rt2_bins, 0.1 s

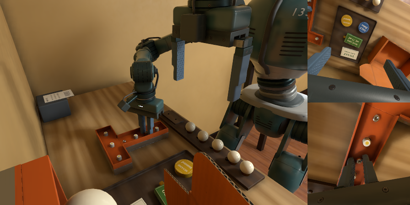R 459 -194 39, 0 0 -100, 38 -93 0, 17. L 509 62 307, 0 0 -100, 0 100 0, 110. Base. Camera 784 272 452, -54 -70 -48, -78 63 -4

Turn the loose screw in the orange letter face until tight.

0 128 128 128 128 128 170 215 128 128 128 128 128 128 0 128 128 128
